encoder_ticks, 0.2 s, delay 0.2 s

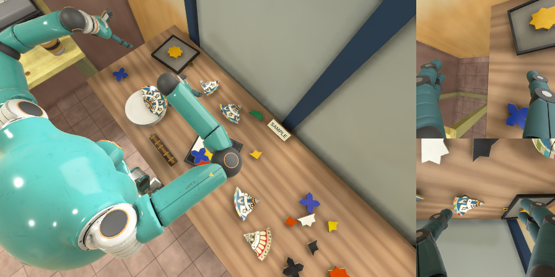R joints 93 38 -57 106 56 -84 -20, 549 30 937, 47 26 -85, -25 96 15, 106, tips 0 -62 145, 12 61 147, -12 61 147. L joints 44 88 -10 118 -122 82 -65, 542 433 993, 61 24 -76, -13 -91 -40, 126, tips 0 75 145, 12 -74 147, -12 -74 147. Torso joints 424. Base. Camera 263 -365 1636, 23 23 -94, 66 -75 -3
3108,2485,1399,3250,2687,1090,1824,106,0,-62,145,12,61,147,-12,61,147,2549,3055,1940,3392,662,2978,1309,126,0,75,145,12,-74,147,-12,-74,147,424,0,0,2048

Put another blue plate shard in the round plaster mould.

3065,2510,1450,3244,2693,1076,1962,106,0,-62,145,12,61,147,-12,61,147,2549,3055,1939,3392,662,2978,1309,126,0,75,145,12,-74,147,-12,-74,147,424,0,0,2048
